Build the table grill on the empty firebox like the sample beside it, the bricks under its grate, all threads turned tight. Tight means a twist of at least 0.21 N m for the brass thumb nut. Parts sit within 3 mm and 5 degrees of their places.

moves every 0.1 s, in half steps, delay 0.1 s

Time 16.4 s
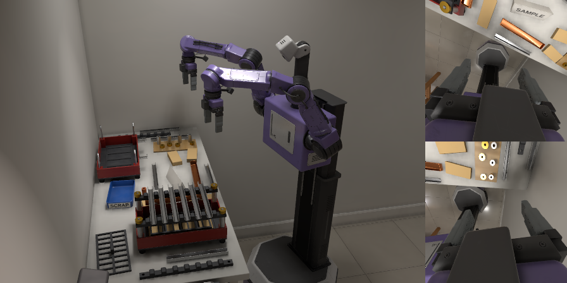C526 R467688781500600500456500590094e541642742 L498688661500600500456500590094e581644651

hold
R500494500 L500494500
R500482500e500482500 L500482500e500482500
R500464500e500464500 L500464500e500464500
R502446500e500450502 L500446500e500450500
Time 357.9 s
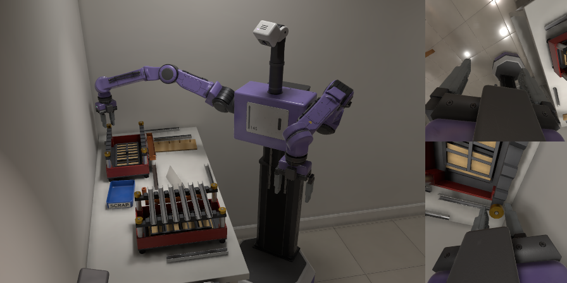C526 R363731755500600501422501438034e445660751 L565699552500600500413500549094e611638621

R500498500500574500500
R500498502500606500500
R500498502500626500500
R500498502502632500500
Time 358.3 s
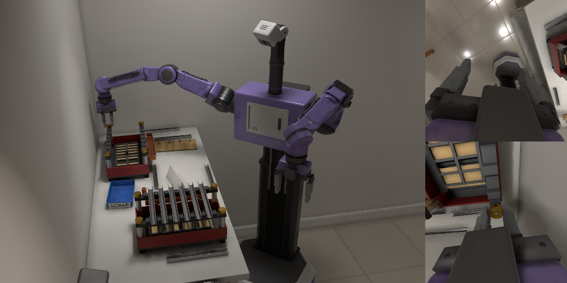C526 R363731755500600500402500482027e445660749 L565699552500600500413500549094e611638621

R500498502502634500500
R500498502502634500500
R500498502502634500500
R500498502502634500500
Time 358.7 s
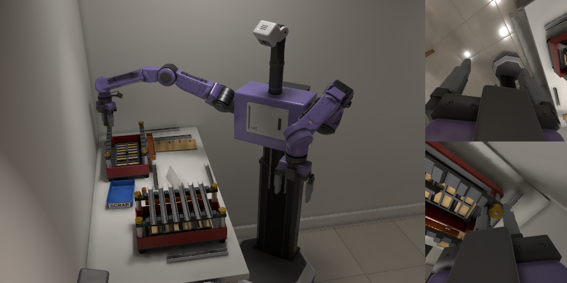C526 R363731755500600500421500562027e444660745 L565699552500600500413500549094e611638621

R500498502502634500500
R500498502502634502500
R498498502502632502500
R498498502502632502500
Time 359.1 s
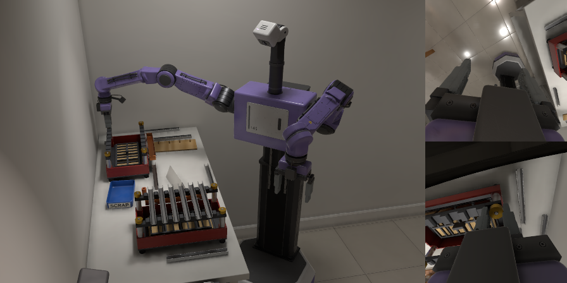C526 R363731755501600500494500600027e444660741 L565699552500600500413500549094e611638621

R498498502502634500500e497510478
R498498502502634500500
R498498502502634502500
R498498502502632502500
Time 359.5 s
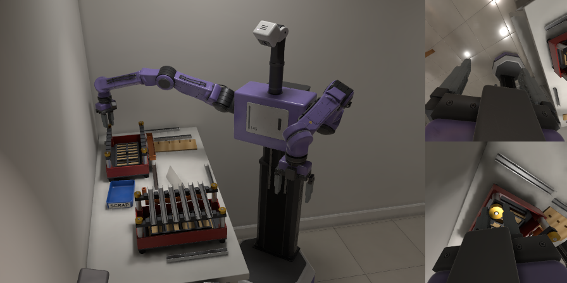C526 R363731755501600500570499571027e443661738 L565699552500600500413500549094e611638621

R500498502502634502500
R502498502500626500500
R500498502500588500500
hold
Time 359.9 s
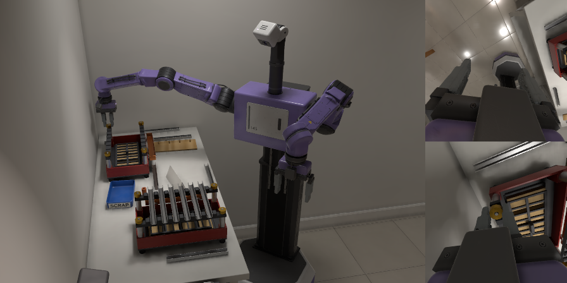C526 R363731755500600500600500498025e443661735 L565699552500600500413500549094e611638621

hold
hold
R500498500500484500510
R500498500500464500509
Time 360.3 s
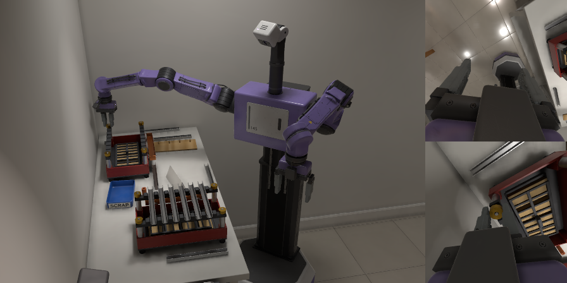C526 R363731755500600500599500488025e443662735 L565699552500600500413500549094e611638621

R500498500500426500500
R500500502500394500500e501498504
R500500500500374500500
R500500500500368500500
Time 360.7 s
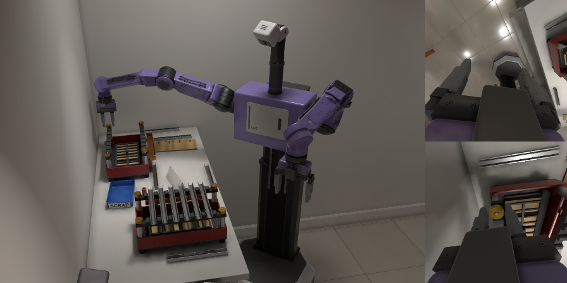C526 R363731755500600500593500537034e443661736 L565699552500600500413500549094e611638621

R502500498500366500500
R502500500500366500500
R502498500500366500500
R500500502500366498500
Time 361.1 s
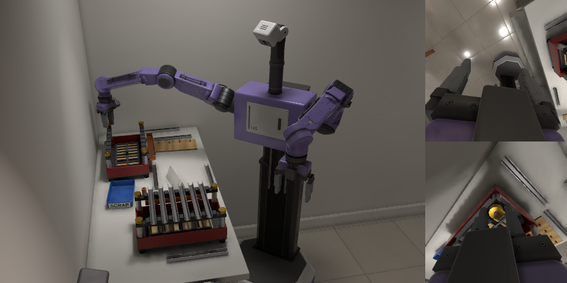C526 R363731755500600500535500594034e444660738 L565699552500600500413500549094e611638621

R500500500500366498500
R500500500500368500500
R500500500498368500500
R500498500500366500500
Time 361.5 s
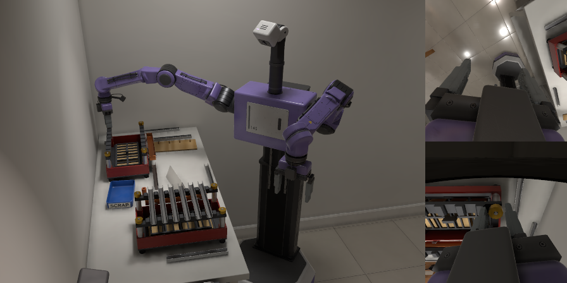C526 R363731755500600500453500588034e444660742 L565699552500600500413500549094e611638621

R502498500500366500500
R500498500500366500500
R500500500500368500500
R500500500500368500500e501504514
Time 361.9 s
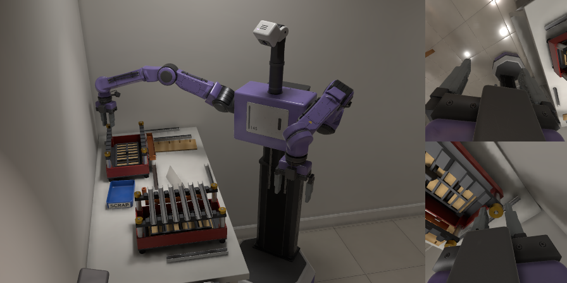C526 R363731755500600500403500524034e445659746 L565699552500600500413500549094e611638621

R500500500500368500500
R500500500500374500500
R500498500500412500500
hold
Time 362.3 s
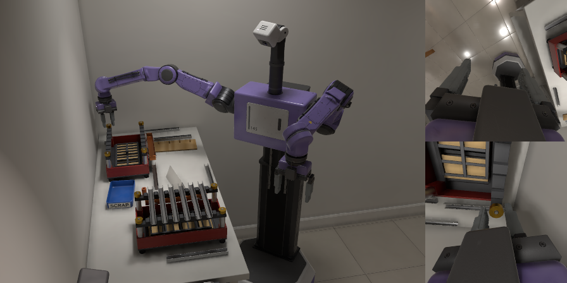C526 R363731755500600501416500446034e445660749 L565699552500600500413500549094e611638621

hold
hold
R502500498500516500466
R502500500500536500500
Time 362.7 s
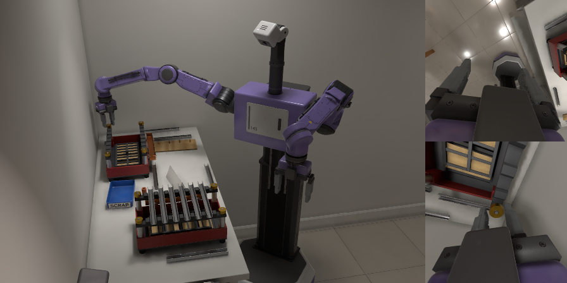C526 R363731755500600501421500438032e445661750 L565699552500600500413500549094e611638621

R502500500500574500500
R502500500500606500500
R500500500500626500500
R500500500500632500500
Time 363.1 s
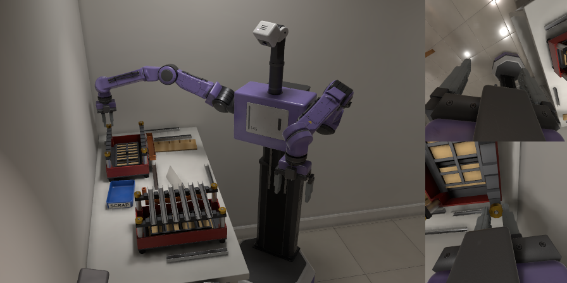C526 R363731755500600500402500483025e445660748 L565699552500600500413500549094e611638621

R500500500500632500500
R500500500502634500500
R500500500502634500500
R498500500502634500500
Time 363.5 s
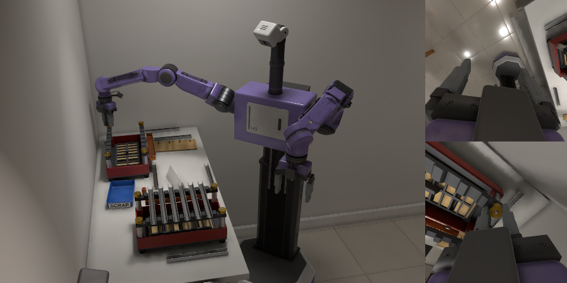C526 R363731755500600500421500562025e444660744 L565699552500600500413500549094e611638621

R498500500500632500500
R498500500502632502500
R498500502502634502500
R498500502502634502500
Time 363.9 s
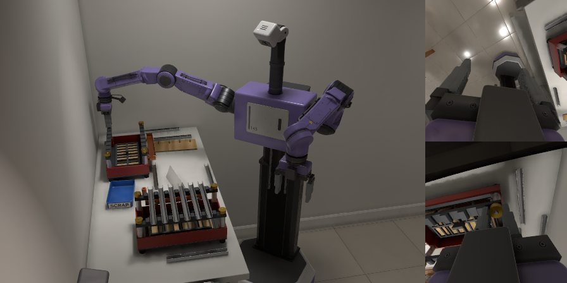C526 R363731755500600500493500600025e444660741 L565699552500600500413500549094e611638621

R498500502502634500500
R498500502502634500500
R498500502502634500500
R498500502502634502500
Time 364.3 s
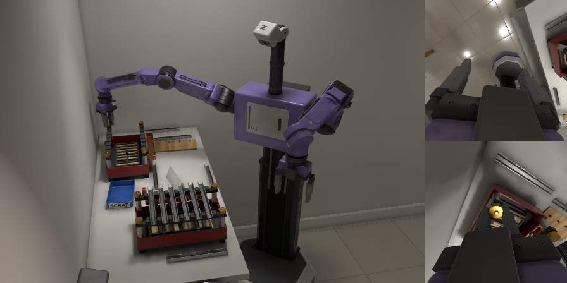C526 R363731755501600500570500571025e443661738 L565699552500600500413500549094e611638621

R499500504502632500500
R499500504502626500500
R499500504502586500500e497508486
R499500504502542500500
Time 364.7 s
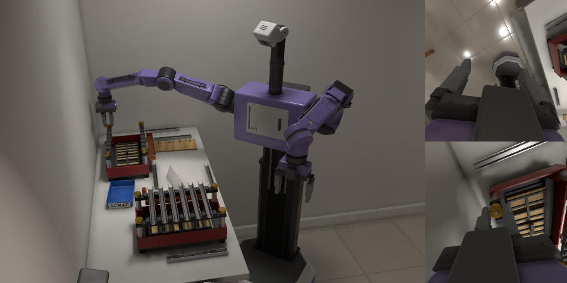C526 R363731754500600500600500498025e443661736 L565700552500600500413500549094e611638621

hold
hold
hold
R501500504502484500510
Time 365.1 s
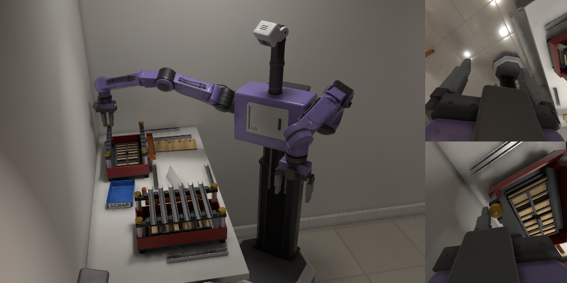C526 R363731754500600500599500488025e443662734 L565700552500600500413500549094e611638621

R501500504502464500509
R500500502500424500500
R500500500500392500500
R500498500500370500500
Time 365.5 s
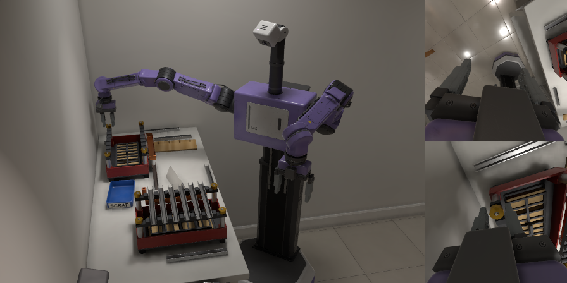C526 R363731755500600500598500518034e443662735 L565699552500600500413500549094e611638621

R500498500500366500500
R500498500498364500500
R500500500498364500500
R502500502500364500500e499496513
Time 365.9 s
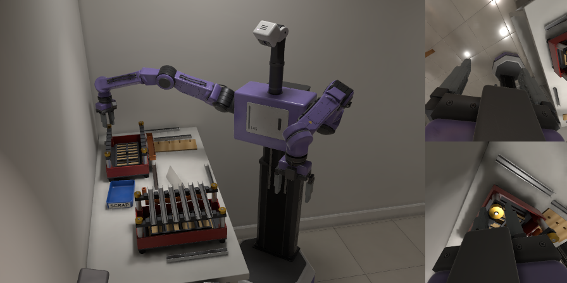C526 R363731755500600500552500585034e443660738 L565699552500600500413500549094e611638621

R502500500500364500500
R502498500500364500500
R500500500500364500500
R500500500500364500500
